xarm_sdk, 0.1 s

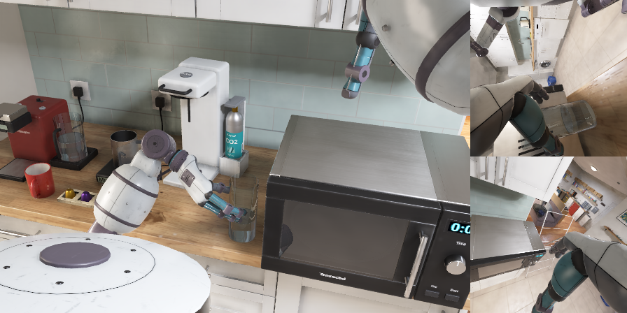R 598 61 623, 0 0 -100, 100 0 0, 119, tips 21 -14 152, 30 130 154, 6 130 155. L 603 499 126, 82 -22 -53, 26 97 0, 105, tips 22 4 153, 30 -121 155, 6 -121 154. Camera 119 -321 822, 45 74 -50, 86 -50 2
right.set_servo_cartesian([598.3, 61.2, 623.1, 180.0, 0.0, 89.9])
right.set_gripper_position(850)
right.move_thumb(21.3, -13.5, 151.9)
right.move_index(30.0, 129.5, 153.6)
right.move_middle(5.7, 130.2, 154.5)
left.set_servo_cartesian([602.9, 499.3, 125.9, -179.7, 57.7, 165.2])
left.set_gripper_position(750)
left.move_thumb(21.7, 4.5, 153.4)
left.move_index(29.8, -120.6, 154.8)
left.move_middle(5.9, -121.2, 154.4)

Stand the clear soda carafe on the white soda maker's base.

right.set_servo_cartesian([598.3, 61.1, 623.1, 180.0, -0.1, 89.9])
left.set_servo_cartesian([625.6, 492.6, 118.9, -179.9, 57.8, 165.2])
left.set_gripper_position(702)
left.move_thumb(21.7, 0.5, 153.4)
left.move_index(29.8, -116.8, 154.7)
left.move_middle(5.9, -116.2, 154.4)
